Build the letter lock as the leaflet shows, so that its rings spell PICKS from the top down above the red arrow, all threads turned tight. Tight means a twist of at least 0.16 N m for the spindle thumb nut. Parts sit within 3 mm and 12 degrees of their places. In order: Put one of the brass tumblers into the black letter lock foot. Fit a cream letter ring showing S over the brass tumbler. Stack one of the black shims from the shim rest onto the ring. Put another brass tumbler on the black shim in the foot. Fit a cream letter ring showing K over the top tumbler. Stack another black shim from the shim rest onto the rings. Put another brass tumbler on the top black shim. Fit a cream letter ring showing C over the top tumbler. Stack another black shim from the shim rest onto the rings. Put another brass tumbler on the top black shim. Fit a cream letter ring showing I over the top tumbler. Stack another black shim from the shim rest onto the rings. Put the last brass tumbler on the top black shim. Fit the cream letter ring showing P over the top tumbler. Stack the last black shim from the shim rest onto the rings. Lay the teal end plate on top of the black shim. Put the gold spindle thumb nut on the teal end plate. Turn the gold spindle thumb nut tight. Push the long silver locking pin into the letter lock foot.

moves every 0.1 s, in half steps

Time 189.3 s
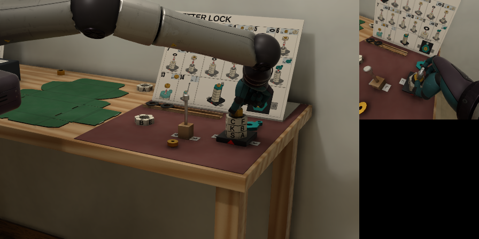C519 R537598554466591523546495589013t518527607i517565608m506545562r490543556l478542551e463530492

Rt499494501i499505500
Rt499496500i499505500m500499505r500498504l501498503
Rt499499499m500498507l500499503
Rm500498508r500498507l501498505
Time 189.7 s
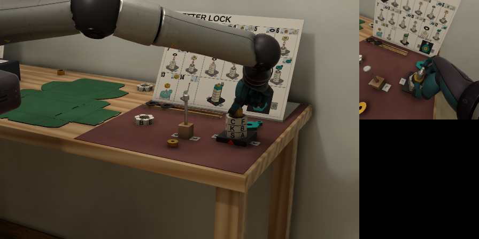C519 R537598554466591523546495589020t517522607i517571608m506543568r490541559l478541554e463530492

Rm500500506r500500504l500499503
Ri500500499m500501504r500500504
Rm500501503l500500502
Rr500500502
Rr500500502
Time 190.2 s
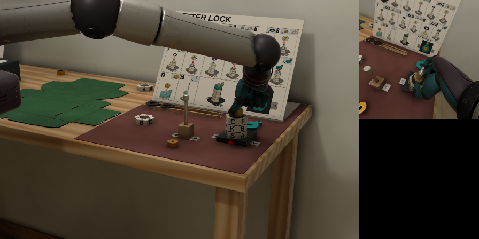C519 R537598553466591523546495589020t517523607i517571607m506544574r490541565l478540558e463530492

Rl500500502
Rr500499501
R496496501l501500501
R496482501
R498462499
R498432499
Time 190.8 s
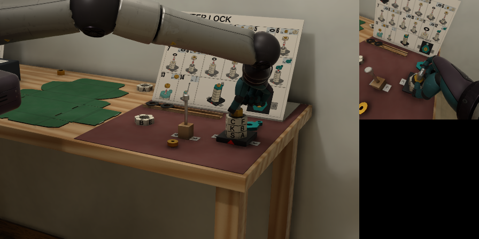C519 R537597554466591523546495589020t517523607i517571607m506544574r490540566l479540559e462529492

R498406499t499496500i499506500
R491382501t498490504i498510504
R479370505500504500500
R449386518500514500500
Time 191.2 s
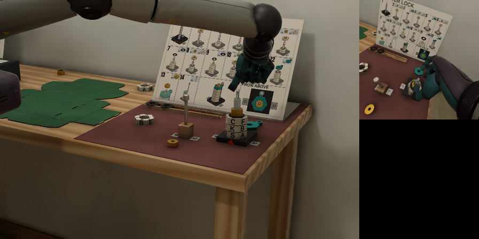C519 R536580554467592523547495588032t515514610i515580611m506544574r490540566l479540559e460520491

R415414531500524500500e428390441
R387448545500532500500
R368472555500538500500
R360492565499542502500
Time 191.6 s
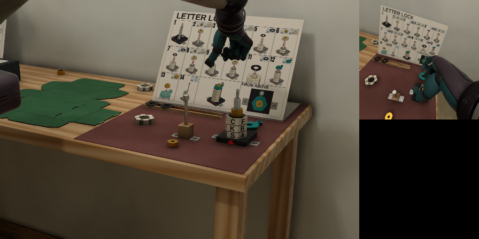C519 R522569560471592527559495580035t515513611i515581611m506544574r490540566l479540559e447502483

R358506573499544502500
R362516579497546501500
R366524584497548501500
R375528592497550501500
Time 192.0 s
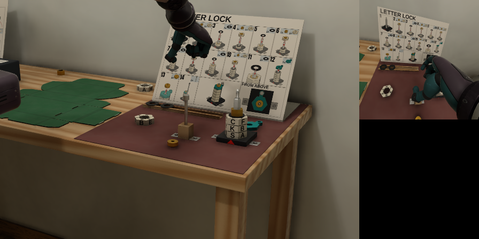C519 R501571573478592533577496563035t515513611i515581611m506544574r490540566l479540559e434484486

R381532598499550502500
R397532595500546500500
R411530590500542500500
R426526584498540499500
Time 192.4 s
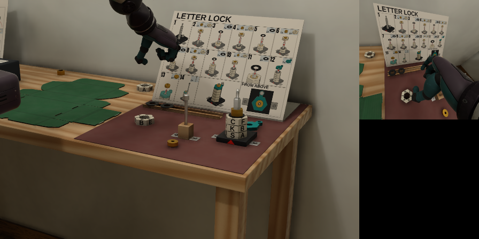C519 R485576588486592537591497542035t515513611i515581611m506544574r490540566l479540559e427470506

R437524584498538499500e452460661
R445522584498536499500e454474649
R449524586498534499500e463490635
R450530599498538499500e474506633
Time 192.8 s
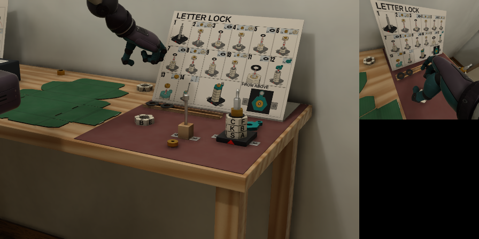C519 R476580602493592539597498523035t515513611i515581611m506544574r490540566l479540559e421465530

R449536614498542499500e485520634
R451544627497546501500
R455548633497548501500
R462552637499548504500
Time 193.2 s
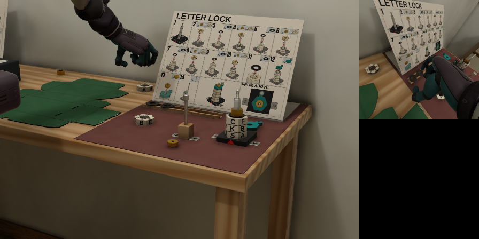C519 R470586621502592539600498500035t515513611i515581611m506544574r490540566l479540559e420469551

R468552639499548504500
R477552643499546502500
R484552643499544502500
R492554643499544502500
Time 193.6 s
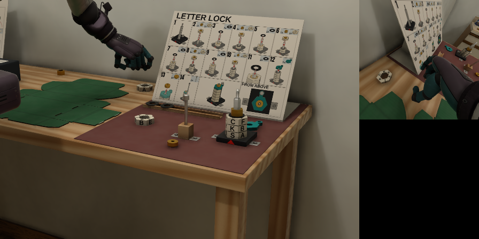C519 R467594644511592537597499475035t515513611i515581611m506544574r490540566l479540559e423483571

R501556640499542502500
R507554630501538503500
R510552616501534503500
R511544591502526501500
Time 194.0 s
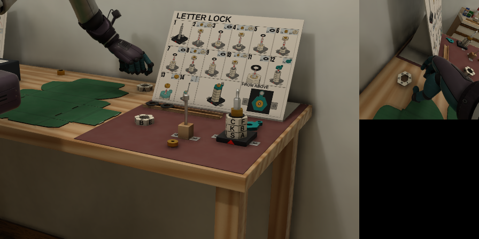C519 R468603665517593533589500454035t515513611i515581611m506544574r490540566l479540559e424503588

R509538565502518501500
R508526539
R504514518501506498500
hold
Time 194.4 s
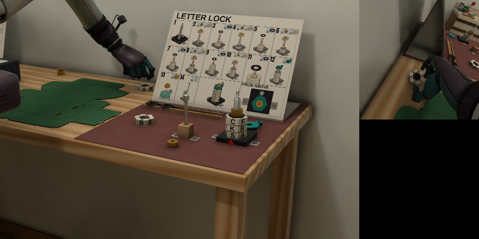C519 R469608673519593532585500447035t515513611i515581611m506544574r490540566l479540559e422515595

hold
R501498498502500501500
hold
hold
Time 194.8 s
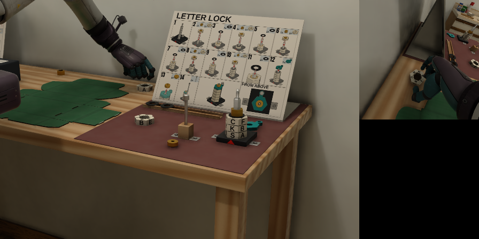C519 R470609674520593532585500447035t515513611i515581611m506544574r490540566l479540559e422515595

R513512494500498500500
R522526491
R522538491
R515536493
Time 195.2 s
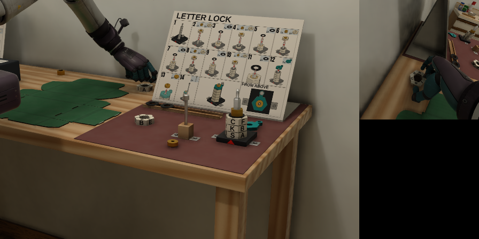C519 R472612673520593532585500447035t515513611i515581611m506544574r490540566l479540559e424517595

R506530496
R503518497
hold
hold
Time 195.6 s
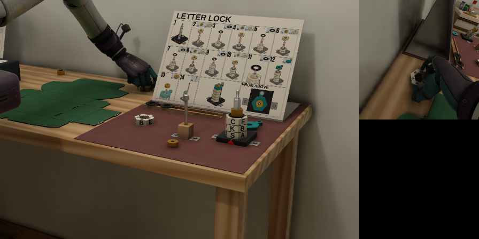C519 R473616673520593532585500447035t515513611i515581611m506544574r490540566l479540559e424520596

hold
R499500497t501505496i501495496
hold
hold
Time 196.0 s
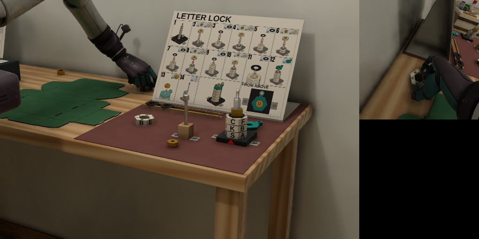C519 R473616673520593532585500447028t516517607i516576608m506544574r490540566l479540559e424520596

Ri500500499
Rt500504499i500497499m500500499r500500499
Rt501505499i501496499m500500498r500500498l500500499
Rm500500497l500500498
Ri501495499r500501498l500500498
Rt500506499i501494499m500500497r500501498l500500498
Ri501493499r500500497l500500498
Rt500507498m500500497r500500497l500501498
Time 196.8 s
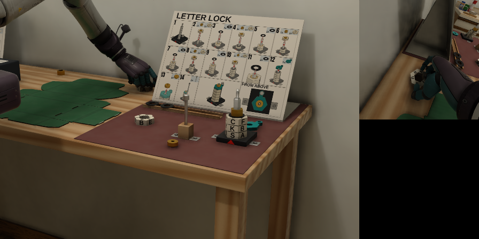C519 R473616673520593532585500447027t516518607i517576608m506544570r490541562l479540556e424520596

Rt500508498i501492498l500501498
Rt500509498i501491498m500500497r500501498l500501498
Ri501490497r500501498l500500498
Rt500510497m500500497r500501498l500501498
R504500495r499501498l500501498
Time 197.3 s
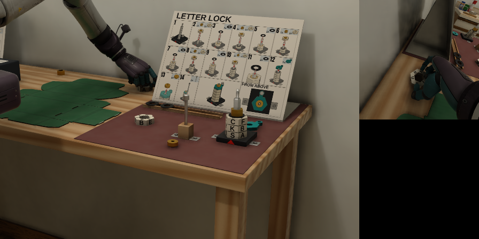C519 R473616673520593532585500447027t517518607i517576608m506544565r490542559l478541553e424520596

Rm500501498r499501498
Rm500501498r500501498l500500499
Rr500501498
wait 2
R501492498
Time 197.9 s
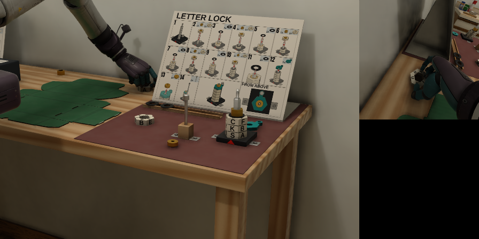C519 R473616672520593532585500447028t517518607i517576608m506545563r490543556l478542551e424520596

R501482498
R501458498
R499432497
R499400497
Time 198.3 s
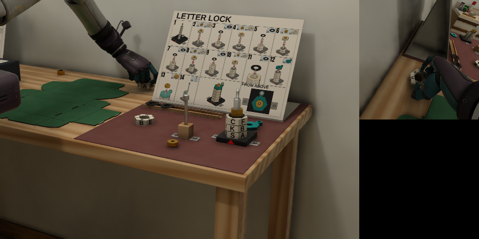C519 R473611672520593532585500447027t517518607i517576608m506545563r490543556l478542551e424517595

R499378497
R501360498
R502356494
R514362473500496500500
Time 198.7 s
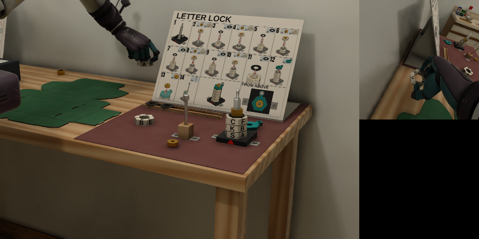C519 R473591672520593532585500447027t517518607i517576608m506545563r490543556l478542551e424505590

R526372450500494500500
R542392422500490500500
R553412402500486500500
R561432386500484500500
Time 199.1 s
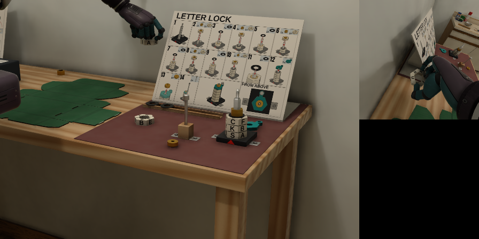C519 R478573663518593533587500451027t517518607i517576608m506545563r490543556l478542551e426491578

R566444379500484500500
R568456373499484502500
R569462371499482502500
R569470370499482502500
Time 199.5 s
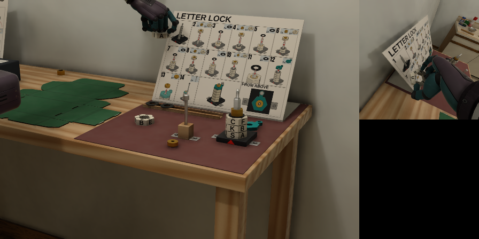C519 R489566644515593535592500460027t517518607i517576608m506545563r490543556l478542551e428479560

R569474370500482500500
R569478370500482500500e489458409
R569482370500482500500e490464414
R570486368500482500500
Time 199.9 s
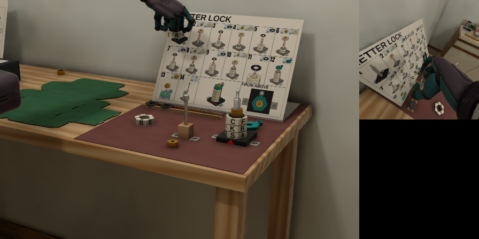C519 R499562624511593536595501469027t517518607i517576608m506545563r490543556l478542551e427472545

R570490368500482500500
R570494368501482498500t499509498
R570496368501482498500
R572500368501482498500
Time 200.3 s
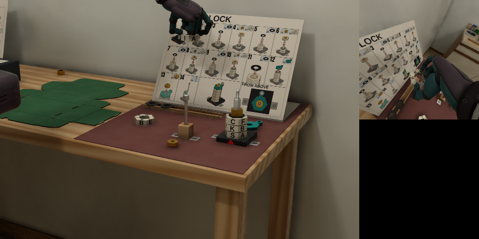C519 R510561603508593537598500479028t516518607i517576608m506545563r490543556l478542551e427469532

R572504368500482500500
R572510368500482500500
R571514370501482498500t501509498i501491497
R569520370501482498500
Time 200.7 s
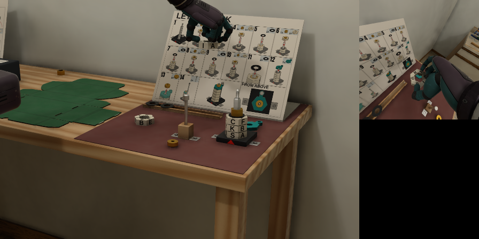C519 R522563583504593537599500488028t515518607i517576608m506545563r490543556l478542551e432472517

R567528371501484498500
R565538375501484498500t501508498
R563554380500484500500
R555576398500486500500e547590402
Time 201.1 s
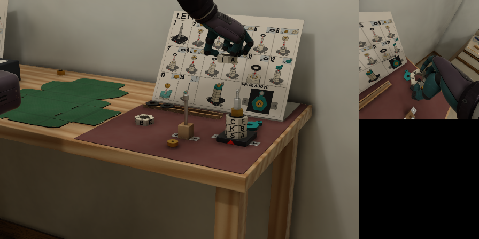C519 R532568564501593538600500497028t516518607i516576608m506545563r490543556l478542551e439482497

R541596419500488500500e546586429
R524608451
R511606476
R505582491500500506500
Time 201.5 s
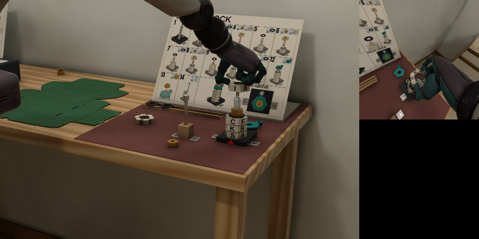C519 R538584553499593538600500503028t516518607i516576608m506545563r490543556l478542551e446494489

R503556497498500516500
R503536499500500523500
R502524501500500525500
R502514501500500519500
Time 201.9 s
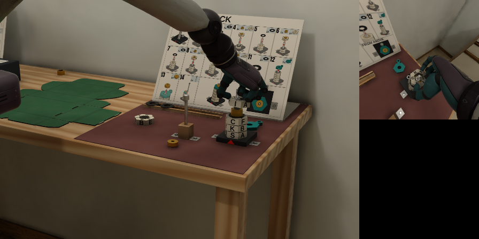C519 R538592553489592538599510503028t516518607i516576608m506545563r490543556l478542551e450502487

R500506500
hold
hold
hold
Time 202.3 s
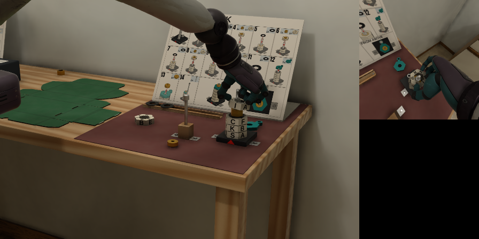C519 R538593553485591538599515503028t516517607i516576608m506545563r490543556l478542551e451505486

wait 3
R497498501
hold
Ri501493498
hold
hold
R497502501501500503500
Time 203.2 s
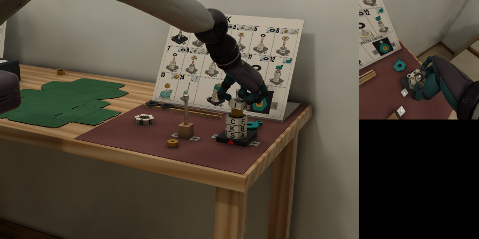C519 R538593553485591538599515503028t516518607i516576608m506545563r490543556l478542551e451505486

R497506503
R497510503
R497508501
R496506501
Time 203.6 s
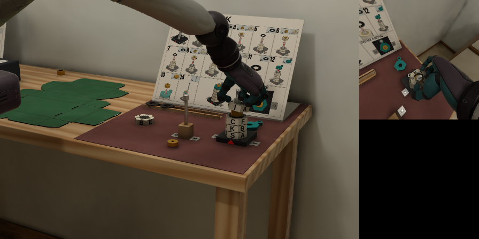C519 R538594554484591538599516503028t516518607i516576608m506545563r490543556l478542551e452506486

R494502500
R492502499
R492500499
R492500499501502498500
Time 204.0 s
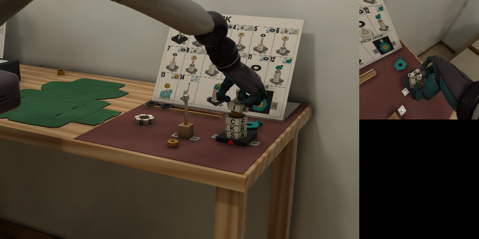C519 R537595553484591538599516503028t516518607i517576608m506545563r490543556l478542551e452506486

R492502499501502496500i501491497
R496500501501502490500
R494500500500500483500
R494502500501500479500
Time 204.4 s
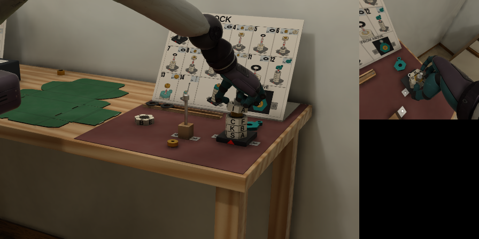C519 R537595553489592538599511502028t516518607i516576608m506545563r490543556l478542551e451504487

R494502500501500479500
R494502500502500484500
R496502501500500487500
hold
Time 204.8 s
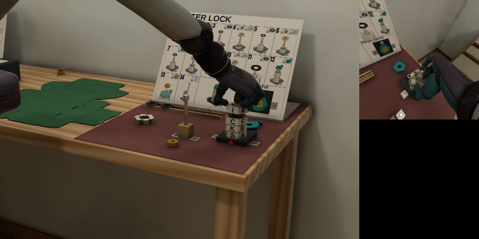C519 R537596554498592539600502502028t516518607i516576608m506545563r490543556l478542551e450499490

hold
hold
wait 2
R498502499
R498506499
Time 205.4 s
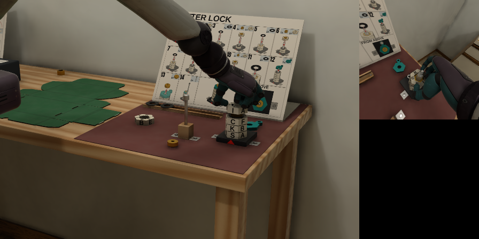C519 R537596554499592539600501502028t516518607i516576608m506545563r490543556l478542551e449498491

R498510499
R498512499
R498510499t500504499i501496499
Rt500501500i500499500
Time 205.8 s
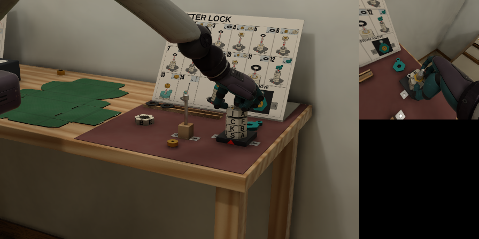C519 R537598553498592539600501502028t516518607i516576608m506545563r490543556l478542551e450498492

Rt500498501i500502500
Rt499495503i499504503
Rt499495503i499505503
Ri499503503m500499505r500499502l501499503
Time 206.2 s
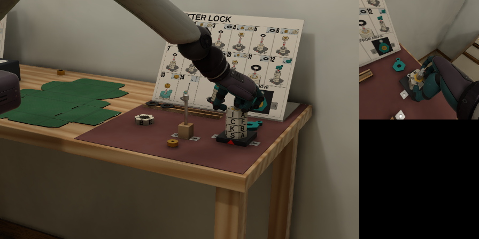C519 R537598553499592539600501502034t516514610i516580610m506545563r490543556l478542551e450499492

Rm500498507r500498506l500499503
Rm500498508r500499504l501497504
Rm500500506r500497504l501499505
Rm500501504r500498504
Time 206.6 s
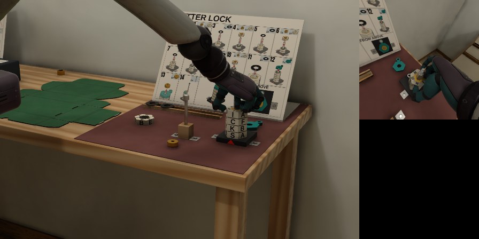C519 R537598553499592539600501502034t515512611i515581612m506543572r490541561l479539556e450499492

hold
Rl500500502
Rm500500501r500501501
R497490501r500501501
R497476501r500501501
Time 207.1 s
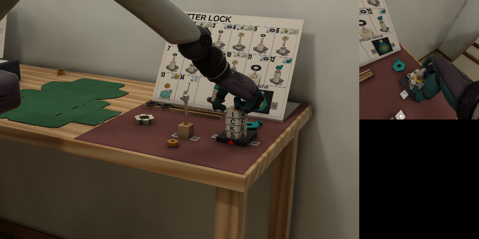C519 R537598553499592539600501502035t515512611i515581612m506544574r490540565l479539560e450499492

R498450499e481484487
R498424499r500500501e473476480
R494402504t500503500i500497500e465466479
R486390514500498500500t501512498i502489497m500500498r500500498l500500498e461458484
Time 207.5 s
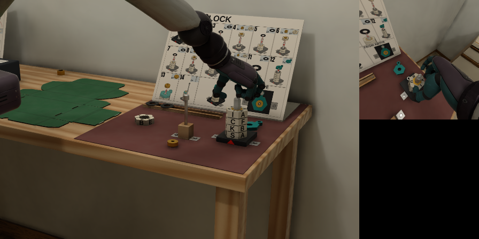C519 R537588554499592539600501502034t515513611i515580612m506544574r490540566l479539560e447495490

R468410536498496499500t500504499i500496499m500500499r500500499l501500500
R447450566t501511498i502490497m500500498r500500498l500500498
R427494593496494501500t500497497i500504498m500500501r500500501l500500501
R417524609496494501500
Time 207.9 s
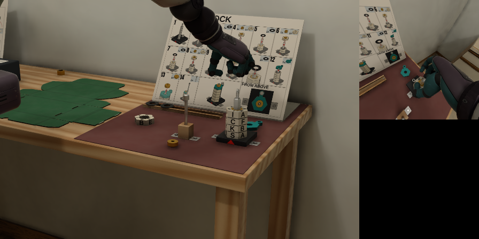C519 R531578562498593538600500504020t516523608i517571609m506544573r490540564l479539558e442486495

R414538612496494501500i499506499
R414546612496494499500r500500501
R419546605496494499500
R424542596496494499500
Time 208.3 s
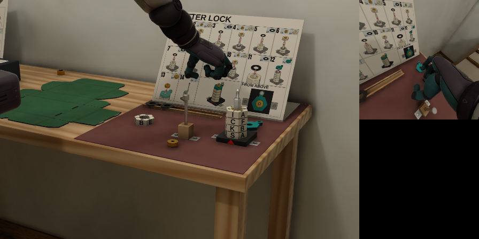C519 R518586579497594535600501507028t516517607i516577608m506544574r490540566l478539560e440478519

R432536586
R432536584498496499500
R431538588496496499500
R427546593496496499500
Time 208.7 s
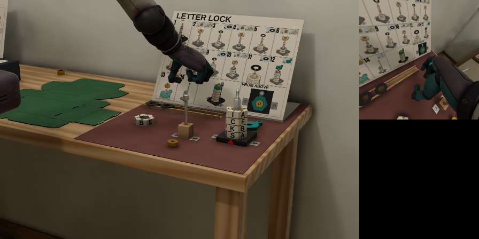C519 R507593593496594534600501510028t516517607i516577608m506544574r490540566l478539560e431476549

R425552599495494496500e429538655
R426558597e429548641
R430560590497494497500e433554625
R443556573496496499500
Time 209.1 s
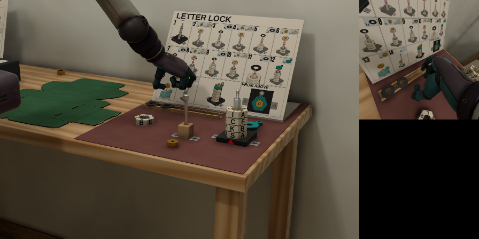C519 R496601609496595532599500512028t516517607i516577608m506544574r490540566l478539560e421482572

R458550553
R474538533
R486524516
hold
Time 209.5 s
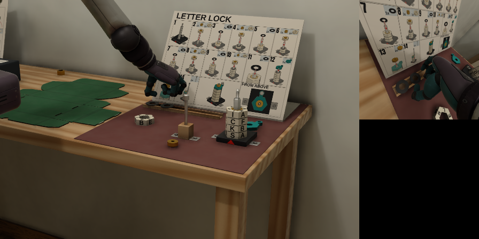C519 R491608616496595530599500513028t516517607i516577608m506544574r490540566l478539560e416489582

hold
hold
hold
R507514505
R513528507e506534525
